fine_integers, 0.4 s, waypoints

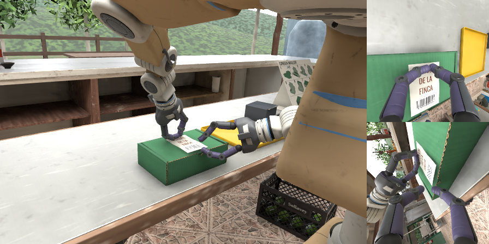R 411 -2 899, 77 50 -39, -45 0 -89, 14, tips 0 -15 146, 0 15 147. L 540 -5 882, 26 -48 -83, 0 -86 50, 0, tips 0 10 146, 0 -2 142. Base. Camera -56 458 1183, 73 -60 -32, -62 -78 4
41067,-216,89939,-16260,11701,-4816,1400,0,-1550,14644,0,1510,14684,54028,-511,88171,25951,929,3486,0,0,1020,14603,0,-240,14190,0,0,0

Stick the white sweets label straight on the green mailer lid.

40085,-262,90121,-16264,11705,-4824,1387,0,-1544,14646,0,1559,14715,53815,-709,88689,25959,941,3455,0,0,666,14431,0,-939,14490,3,-5,-1
